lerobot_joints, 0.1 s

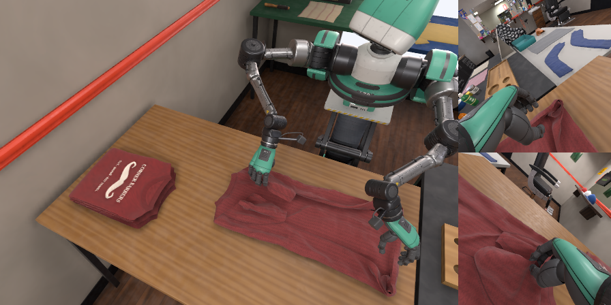R joints 117 58 -118 104 64 -52 59, 587 -240 891, 0 -1 -100, 100 0 0, 0, tips 16 48 120, 24 59 125, 4 58 124, -13 54 122, -27 56 109. L joints 92 14 -80 49 40 -99 115, 701 201 908, 19 0 -98, -17 -99 -4, 36, tips 15 -21 124, 21 -73 125, 4 -73 125, -13 -73 121, -28 -75 109. Torso joints 211. Base. Camera 1207 -60 1746, -60 -31 -74, -43 90 -3
{"right_j1.pos": 116.7, "right_j2.pos": 57.5, "right_j3.pos": -117.6, "right_j4.pos": 104.3, "right_j5.pos": 63.7, "right_j6.pos": -51.7, "right_j7.pos": 58.6, "right_grip.pos": 0, "right_thumb_x.pos": 16.2, "right_thumb_y.pos": 48.1, "right_thumb_z.pos": 120.0, "right_index_x.pos": 24.2, "right_index_y.pos": 59.1, "right_index_z.pos": 125.1, "right_middle_x.pos": 4.3, "right_middle_y.pos": 58.4, "right_middle_z.pos": 124.1, "right_ring_x.pos": -12.5, "right_ring_y.pos": 53.8, "right_ring_z.pos": 121.7, "right_little_x.pos": -27.2, "right_little_y.pos": 55.7, "right_little_z.pos": 109.5, "left_j1.pos": 92.0, "left_j2.pos": 13.7, "left_j3.pos": -80.5, "left_j4.pos": 49.0, "left_j5.pos": 39.7, "left_j6.pos": -98.5, "left_j7.pos": 115.0, "left_grip.pos": 38, "left_thumb_x.pos": 14.9, "left_thumb_y.pos": -21.4, "left_thumb_z.pos": 124.0, "left_index_x.pos": 21.2, "left_index_y.pos": -73.1, "left_index_z.pos": 125.4, "left_middle_x.pos": 4.0, "left_middle_y.pos": -72.5, "left_middle_z.pos": 125.2, "left_ring_x.pos": -12.5, "left_ring_y.pos": -73.2, "left_ring_z.pos": 121.2, "left_little_x.pos": -27.8, "left_little_y.pos": -75.2, "left_little_z.pos": 109.5, "t1.pos": 210.7, "forward.pos": 0.0, "left.pos": 0.0, "turn_left.pos": 0.0}

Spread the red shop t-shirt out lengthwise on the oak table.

{"right_j1.pos": 120.4, "right_j2.pos": 59.5, "right_j3.pos": -118.8, "right_j4.pos": 108.4, "right_j5.pos": 64.7, "right_j6.pos": -53.9, "right_j7.pos": 59.1, "right_grip.pos": 0, "right_thumb_x.pos": 19.2, "right_thumb_y.pos": 69.9, "right_thumb_z.pos": 107.7, "right_index_x.pos": 20.3, "right_index_y.pos": 40.1, "right_index_z.pos": 116.9, "right_middle_x.pos": 4.7, "right_middle_y.pos": 50.4, "right_middle_z.pos": 120.8, "right_ring_x.pos": -12.5, "right_ring_y.pos": 53.7, "right_ring_z.pos": 121.7, "right_little_x.pos": -27.1, "right_little_y.pos": 55.6, "right_little_z.pos": 109.5, "left_j1.pos": 91.9, "left_j2.pos": 13.6, "left_j3.pos": -80.5, "left_j4.pos": 48.9, "left_j5.pos": 39.7, "left_j6.pos": -98.5, "left_j7.pos": 115.0, "left_grip.pos": 38, "left_thumb_x.pos": 15.0, "left_thumb_y.pos": -21.3, "left_thumb_z.pos": 124.1, "left_index_x.pos": 21.2, "left_index_y.pos": -73.8, "left_index_z.pos": 125.4, "left_middle_x.pos": 4.0, "left_middle_y.pos": -72.6, "left_middle_z.pos": 125.2, "left_ring_x.pos": -12.5, "left_ring_y.pos": -73.3, "left_ring_z.pos": 121.2, "left_little_x.pos": -27.7, "left_little_y.pos": -75.4, "left_little_z.pos": 109.5, "t1.pos": 211.2, "forward.pos": 0.0, "left.pos": 0.0, "turn_left.pos": 0.0}
